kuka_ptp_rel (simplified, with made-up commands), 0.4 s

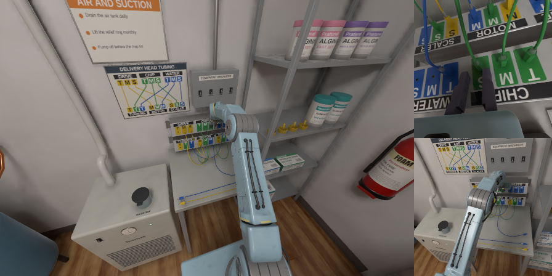R joints 14 51 11 60 -19 45 -16, 807 -106 232, 52 -1 -85, 2 100 0, 22. Torso joints 532. Camera 24 160 735, 77 -23 -59, -29 -96 0

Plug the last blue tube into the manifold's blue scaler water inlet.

PTP_REL {A1 -3.19, A2 -10.36, A3 -12.09, A4 18.12, A5 0.38, A6 0.55, A7 19.94}
